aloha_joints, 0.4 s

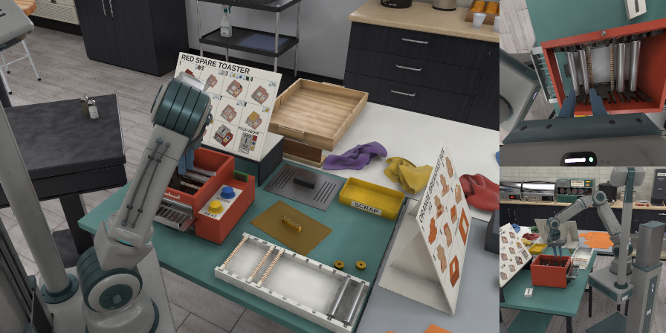R joints -8 30 62 105 -25 69 -50, 304 367 202, -8 -8 -99, 76 64 -12, 27. Torso joints 440. Base. Camera 136 -634 913, 28 77 -58, 94 -35 0
[-0.144, 0.519, 1.089, 1.837, -0.436, 1.196, -0.878, 0.24, 0.440, 0.000, 0.000, 0.000]

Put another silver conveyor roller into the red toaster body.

[0.101, 0.424, 1.081, 1.931, -0.366, 1.121, -0.861, 0.29, 0.440, 0.000, 0.000, 0.000]
